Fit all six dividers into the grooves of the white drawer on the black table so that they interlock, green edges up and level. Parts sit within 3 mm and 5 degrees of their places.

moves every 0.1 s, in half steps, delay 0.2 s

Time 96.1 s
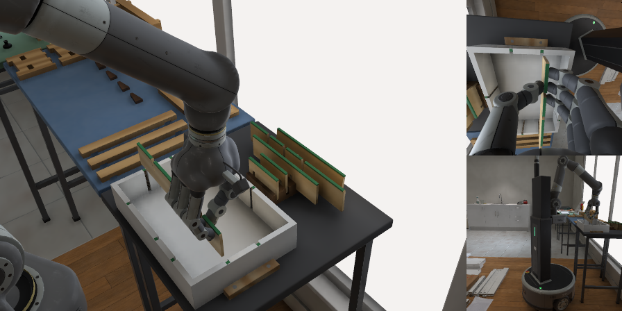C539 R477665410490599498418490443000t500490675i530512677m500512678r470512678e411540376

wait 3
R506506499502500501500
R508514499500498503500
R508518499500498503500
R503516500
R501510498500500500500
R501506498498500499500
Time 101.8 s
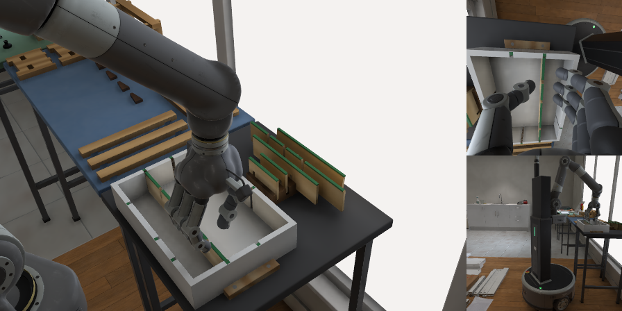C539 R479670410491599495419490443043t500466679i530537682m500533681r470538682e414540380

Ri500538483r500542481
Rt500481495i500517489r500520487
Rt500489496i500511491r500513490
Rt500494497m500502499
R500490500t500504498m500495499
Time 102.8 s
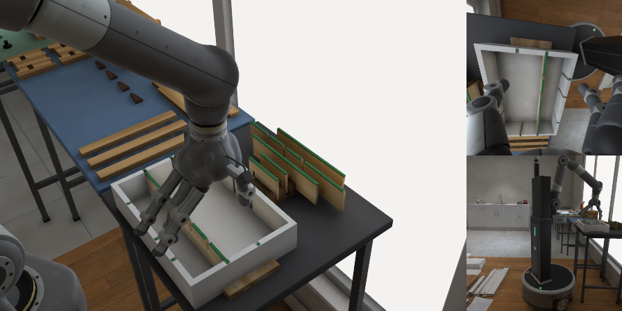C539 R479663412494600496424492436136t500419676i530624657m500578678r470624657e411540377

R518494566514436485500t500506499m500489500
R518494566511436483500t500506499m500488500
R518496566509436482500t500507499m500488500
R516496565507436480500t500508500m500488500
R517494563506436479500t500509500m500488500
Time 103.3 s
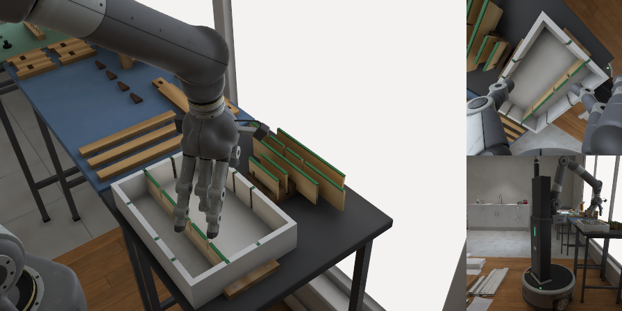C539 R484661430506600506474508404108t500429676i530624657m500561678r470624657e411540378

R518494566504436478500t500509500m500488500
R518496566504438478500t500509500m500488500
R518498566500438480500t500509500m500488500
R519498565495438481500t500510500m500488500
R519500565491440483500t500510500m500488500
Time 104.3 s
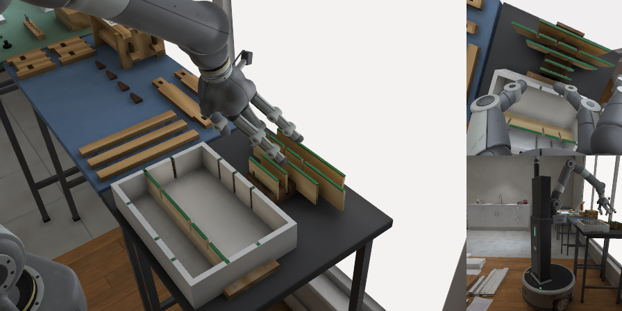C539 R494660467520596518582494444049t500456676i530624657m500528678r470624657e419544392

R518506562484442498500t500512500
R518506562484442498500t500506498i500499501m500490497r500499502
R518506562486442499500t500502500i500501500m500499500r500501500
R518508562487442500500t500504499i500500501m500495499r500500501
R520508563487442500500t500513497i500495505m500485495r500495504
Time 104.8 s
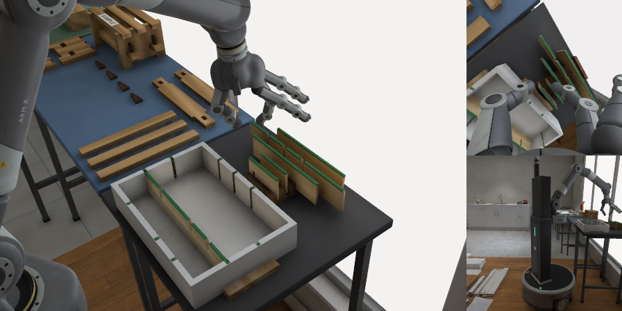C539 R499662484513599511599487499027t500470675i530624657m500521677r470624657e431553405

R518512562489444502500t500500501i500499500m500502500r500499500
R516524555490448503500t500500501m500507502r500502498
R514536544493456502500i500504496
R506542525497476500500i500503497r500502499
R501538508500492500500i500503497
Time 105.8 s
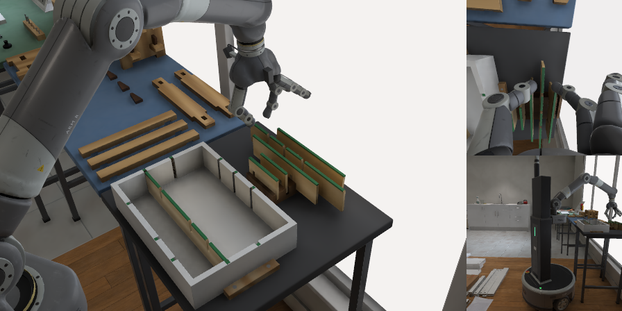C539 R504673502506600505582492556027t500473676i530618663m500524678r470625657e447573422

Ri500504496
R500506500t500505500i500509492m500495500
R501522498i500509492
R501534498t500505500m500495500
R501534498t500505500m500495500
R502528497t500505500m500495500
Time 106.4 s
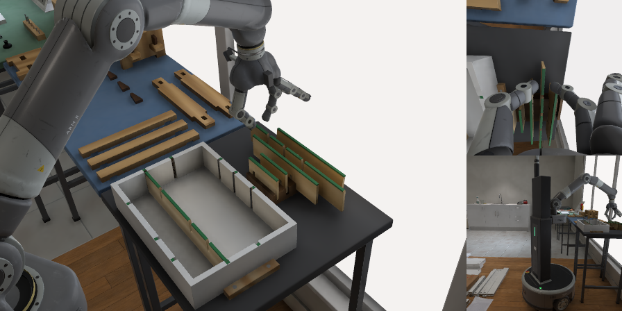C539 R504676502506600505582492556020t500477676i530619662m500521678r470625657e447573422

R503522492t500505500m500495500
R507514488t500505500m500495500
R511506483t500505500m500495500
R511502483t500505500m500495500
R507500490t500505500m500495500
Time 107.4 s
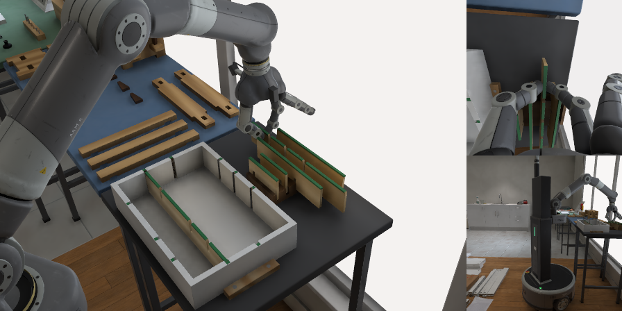C539 R507682498506600505582492556000t500487675i530619662m500510678r470624658e449574421

R500494500498500499500t500516492i500492505m500473485r500492506
R500484500496500495500t500511495m500480490r500492505
R499472502495502494500r500492505
R497456500495502494500t500512495i500505497r500492505
R499444502r500492505
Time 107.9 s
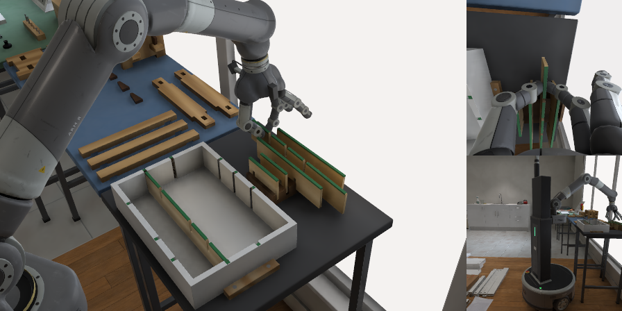C539 R507680498508600503582491556000t500487675i530601674m500510677r470610668e448574421

R500436500r500492505
R500438500t500514494m500478489r500493504
R500450500t500517492m500473486
R498466499t500520490m500469482r500498501
R500484500t500523488m500465479r500499500
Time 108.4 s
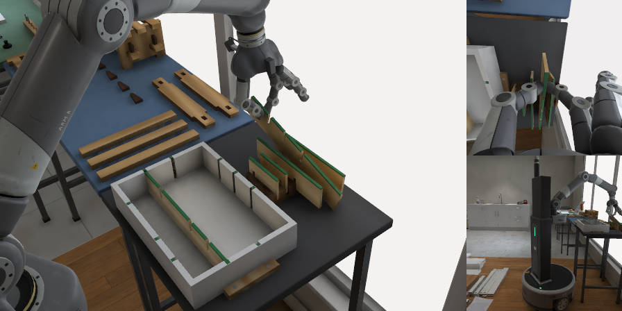C539 R507664498511599502582490556000t500487675i530607671m500510677r470599675e444569420

Rt500525486m500461475r500499500
Rt500528484m500458471r500499500
R500500500498500499500r500497501
hold
hold
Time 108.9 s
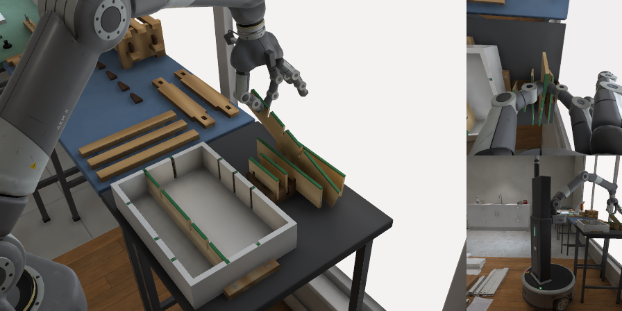C539 R507662498511599501582491556000t500488674i530607671m500510677r470597676e443569420

hold
R500476500
R500450500
R498424499e496488489
R498408499
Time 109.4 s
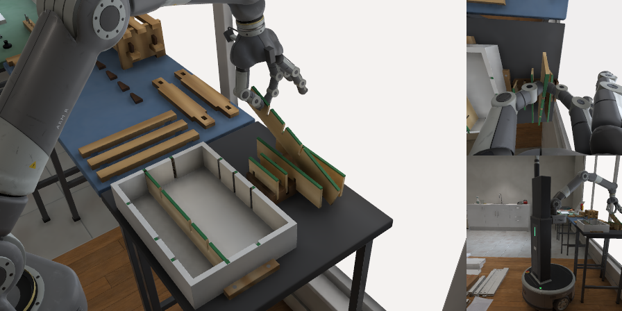C539 R507658498511599501582490556000t500488674i530607671m500510677r470595676e443568420

R500398497
R492400491
R467428465
R442458434502498501500
R424482415
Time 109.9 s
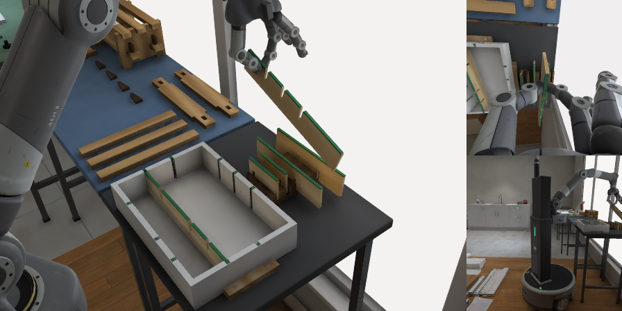C539 R505633496511599502582490556000t500488674i530607671m500510677r470595676e440564417

R421494409500500503500
R421500409500500503500
R420500407500500503500
R419498408500500503500
R421502412500500503500
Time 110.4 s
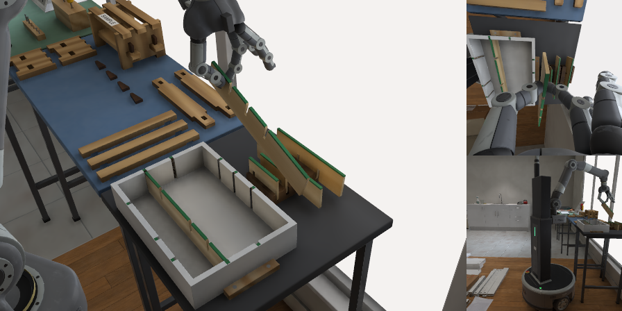C539 R485630473510599504582489556000t500488674i530607671m500510677r470595676e422546394

R434518422
R449536438
R473546467498500503500
R492542491
R502524501
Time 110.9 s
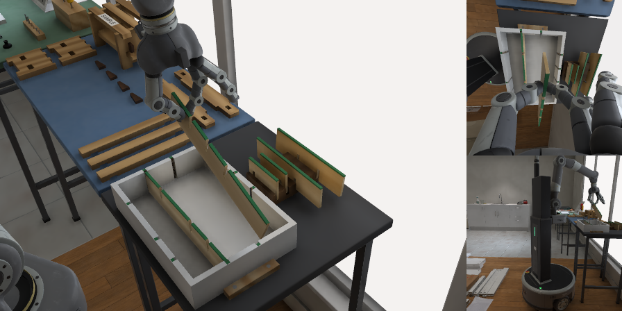C539 R467635452509599505582490556000t500488674i530607671m500510677r470594676e403539374

R500508500t500525486m500460474
Rt500526486m500459473
Rt500521489i500499500m500465479r500498501
R502502501t500516492i500497502m500472485r500494502
R499510504502500501500t500511495i500498501m500480490r500495502
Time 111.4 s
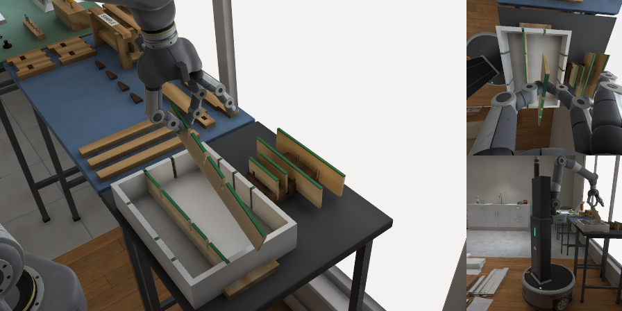C539 R466640451508600505582491556000t500488674i530607671m500510677r470594676e404539374

R495522506i500502498r500499500
R495528506502500501500t500512495i500504497r500502499
R494528508504498501500t500515493m500475487r500504499
R494526508t500518492m500471484r500503499
R495526506503500502500t500521489i500507496m500467480
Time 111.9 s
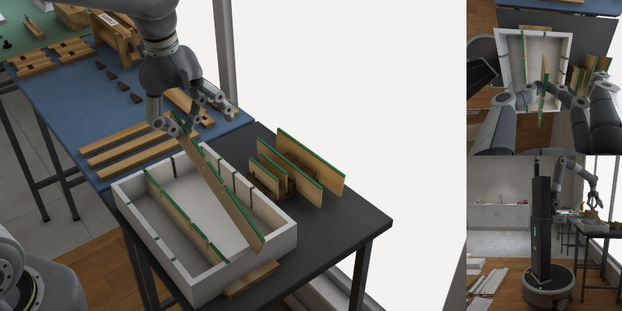C539 R466645453507600506582491556000t500487675i530601675m500510677r470591677e405539376

R495526506503500502500t500524488m500463477
R495528506503500502500t500519491i500505497m500469483r500499500
R494528508503500502500t500514494i500501499m500477488r500496501
R496528509503500502500t500512495i500501499m500480490r500498501
R495526506504500501500r500501500
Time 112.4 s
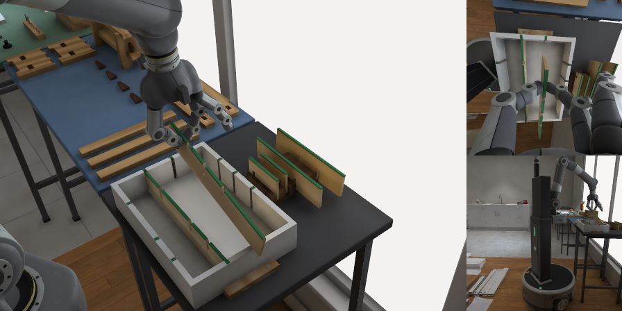C539 R464652455505599509582491557000t500487675i530606672m500510677r470593677e407539378

R495526506504500501500i500504497
R494526508503500502500
R496528509503500502500
R495528506503500502500i500506496r500501499
R494526505503498502500
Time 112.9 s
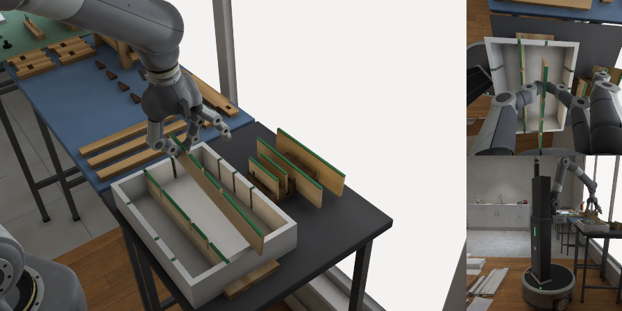C539 R463660457503599512582491556000t500487675i530601674m500510677r470593677e410540381

R495526506504498501500
R497524508504500501500
R496514505
hold
hold
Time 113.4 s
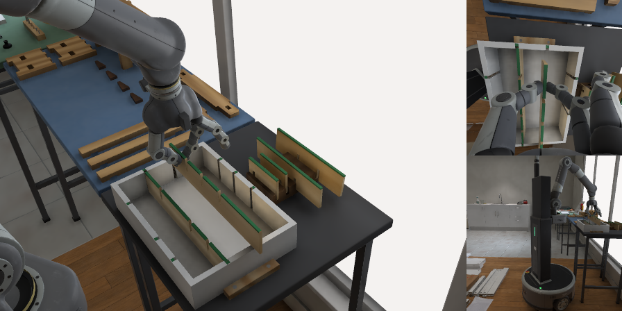C539 R461667459502599514582490557000t500487675i530602674m500510677r470594676e413541384

R500500500502500501500
R500500500
hold
R500498500498500499500
R500490500491500496500
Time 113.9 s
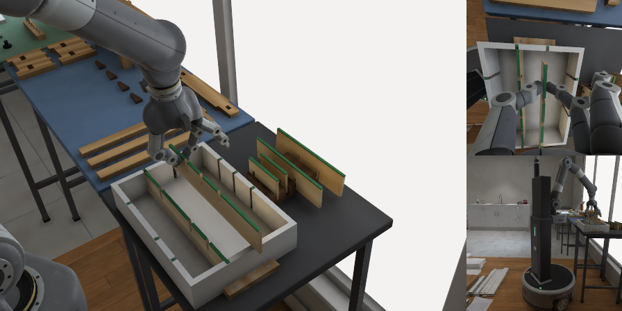C539 R461667459501599515582490557000t500487675i530602674m500510677r470594676e413541384

R499482502484500491500
R498478503482502487500t500514494i500506496m500477489
R498480506482502487500t500517492m500473485r500501500
R498488516486502489500t500520490m500469482
R495500526489502494500t500523488m500465478
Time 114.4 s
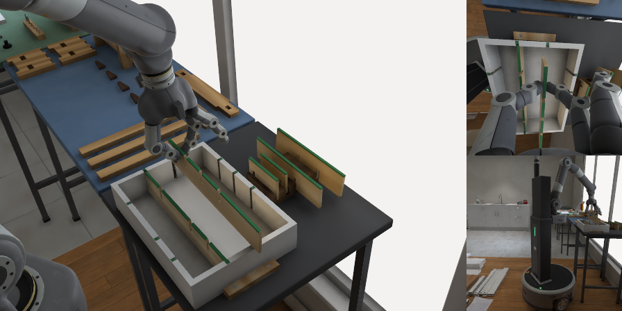C539 R461663459509600504582490557000t500487675i530602674m500510677r470594676e412541386

R493508532494500498500t500525486m500461475
R494510531t500528484m500457471
R497506518
Rt500527485
R500500500
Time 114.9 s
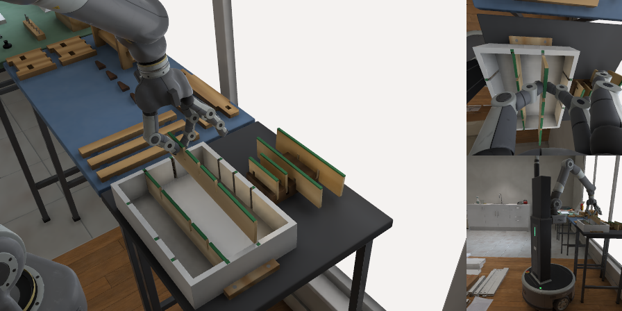C539 R460664466513599497582491557000t500488674i530603674m500510677r470595676e414543393

R500500500
hold
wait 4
Ri500507495r500515492
Rr500518490
Rr500518489
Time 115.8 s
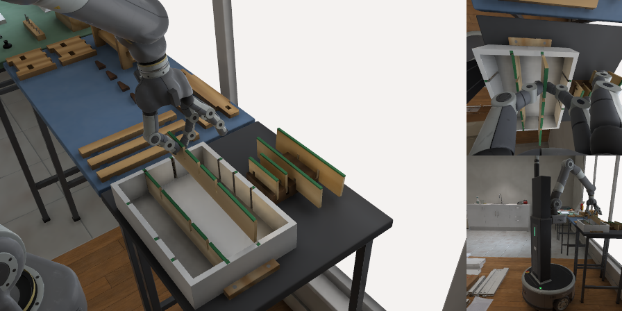C539 R460664467513599498582491557000t500488674i530603673m500510677r470595676e414543393

R500500500498500499500i500507495r500517488
Rr500514489
Ri500507495r500510491
Ri500507495
hold
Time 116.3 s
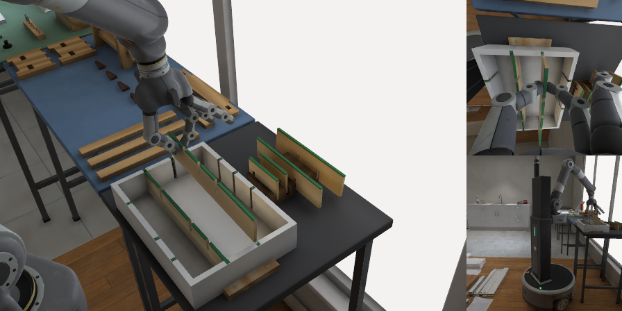C539 R460664467513599497582491557000t500488674i530604673m500510677r470623659e414543393

hold
R500482500
R500464500
R500458500
R500466500
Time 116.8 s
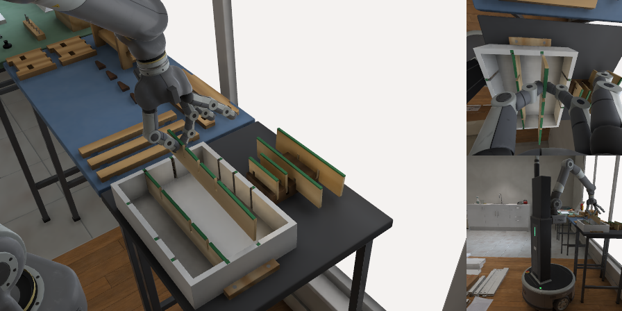C539 R460662467513599497582491557000t500488674i530604673m500510677r470626655e414543393

R500480500
hold
hold
hold
hold
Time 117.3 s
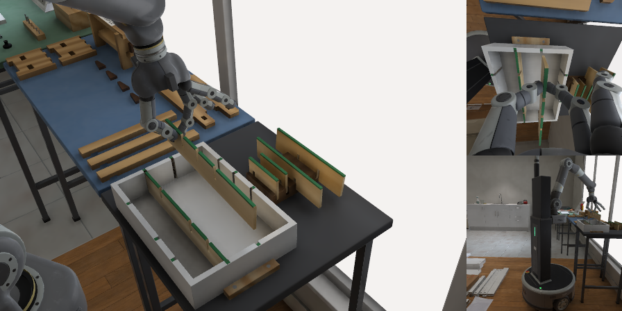C539 R460656467513599497582491557000t500488674i530604673m500510677r470626655e412542390

hold
hold
R498512499498500496500
R498526499496500495500
R497532500495498494500
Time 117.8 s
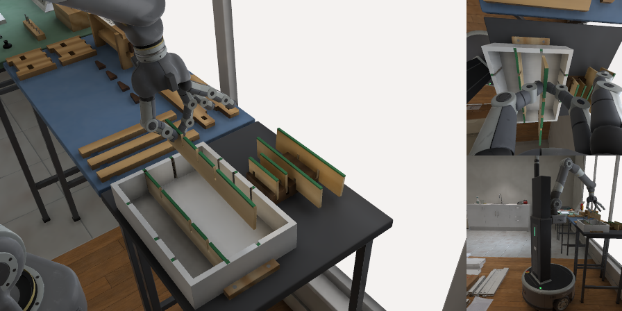C539 R460656467514599497582490557000t500488674i530604673m500510677r470626655e412542390

R500532500495498494500
R498530499495498494500
R498526499495498494500
R498514499
hold
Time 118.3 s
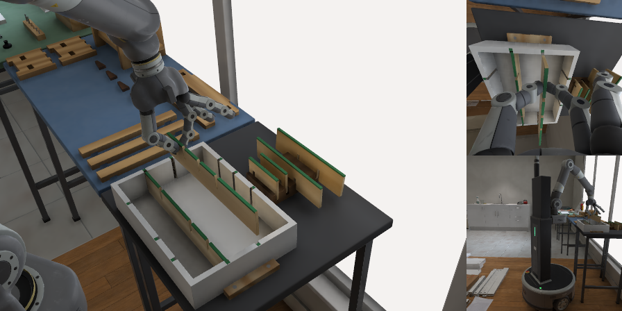C539 R459665467519598493580489559000t500488674i530604673m500510677r470626655e413544394

R500498500
hold
hold
hold
hold
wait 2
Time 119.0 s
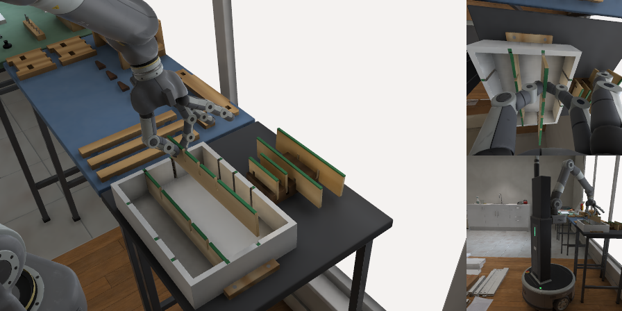C539 R459666467520598492580488559000t500488674i530604673m500510677r470626655e413544396

R500502500
R500508500
R500512500499502502500
R500514500e512504504
R499512502500500500500
R499508502502500501500
R497504500503502502500
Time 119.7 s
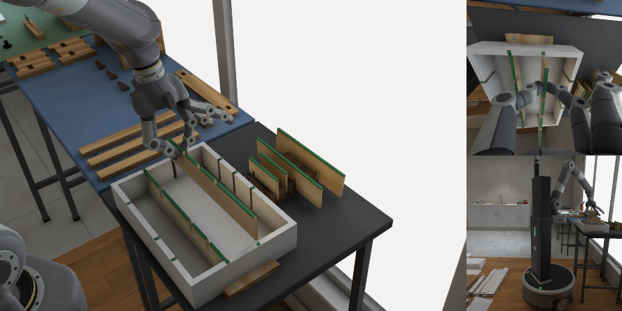C539 R459668467519598492580489558000t500488674i530604673m500510677r470626655e415545397

R500502497
R501500498503498500500
R503502500500494500500
R501502498500498500500
R500502500500504500500
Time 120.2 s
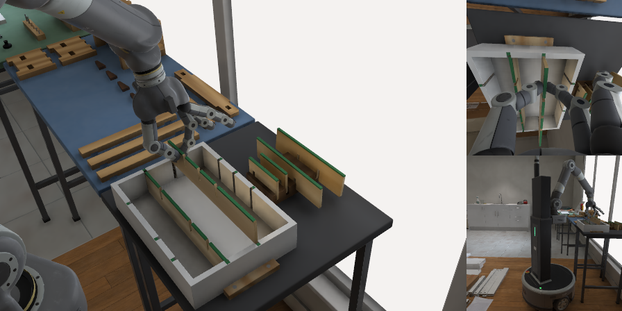C539 R459670467518598494581488558000t500488674i530604673m500510677r470626655e415545396

R498502499502504501500
R501502498502500501500
hold
hold
hold
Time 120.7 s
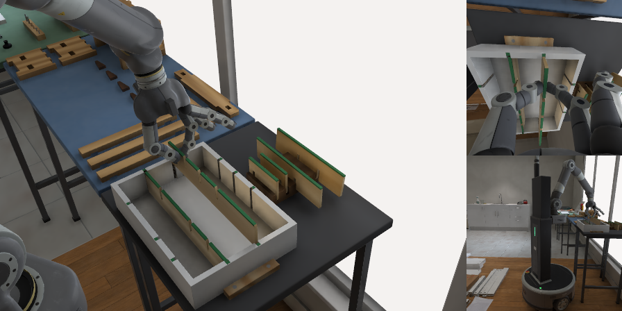C539 R459670466517598495581489558000t500488674i530604673m500510677r470626655e416545396

hold
R500500500
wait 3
R500512500
R500526500
R500532500498500499500
R499530502
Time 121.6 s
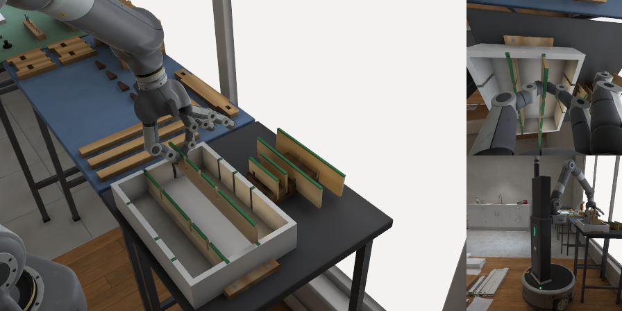C539 R459672466517598495581489558000t500488674i530604673m500510677r470626655e416545397

R500530500
R501530498
R501528498
R500526500
R500516500
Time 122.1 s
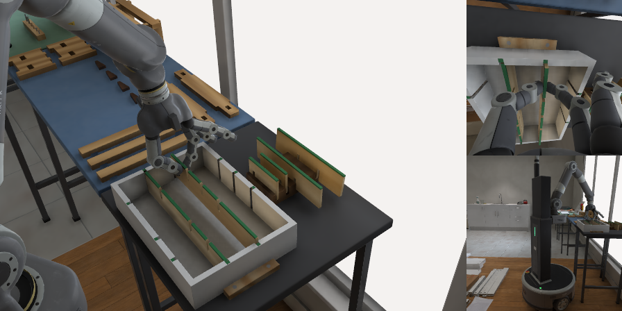C539 R459680467518598495581489558000t500488674i530604673m500510677r470626655e419547401

Ri500507495
Ri500507495
Ri500507495
Rt500521489i500505497m500466480
R500502500t500507497i500501499m500487495
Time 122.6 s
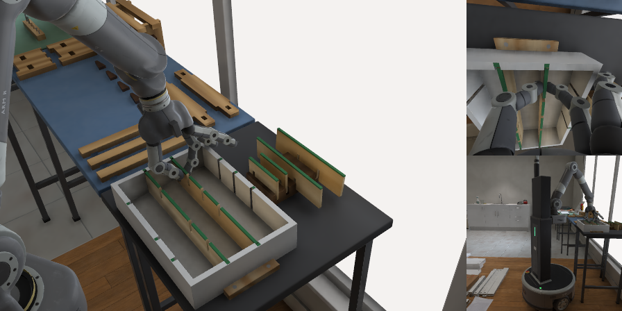C539 R459684467518598495581488558000t500488674i530607671m500510677r470626655e419548403

R500500500t500499500i500498501m500501500
Rt500498500m500502500
Rt500497500i500499501m500503500
Rt500496500m500503500
Rt500490501i500508494m500510500r500500501
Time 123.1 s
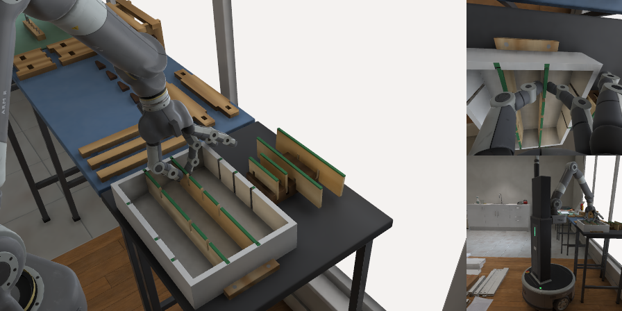C539 R459684467518598495581488558004t500486675i530607671m500513678r470626655e419548403

Ri500509493m500508500r500499501
Rt500494500i500507495
R500484500t500498500i500514489
R500462500t500499500i500512490
R502438501
